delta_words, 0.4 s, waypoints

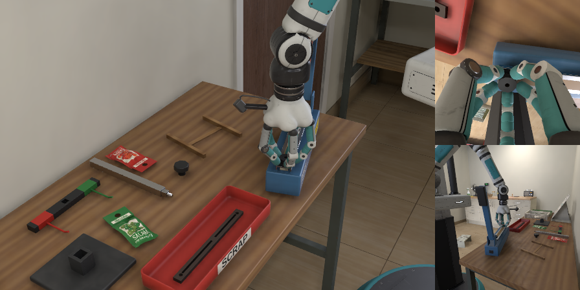R 129 643 941, 0 100 0, 90 0 44, 27, tips 0 -22 146, 19 -6 146, 12 18 146, -13 17 146, -20 -7 145. Base. Camera 731, -1 54 84, 100 3 0

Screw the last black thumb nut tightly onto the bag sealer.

R right 0 ccw 42 open 7t500496501i504499500m502502499r497503500l496499501 B500500500
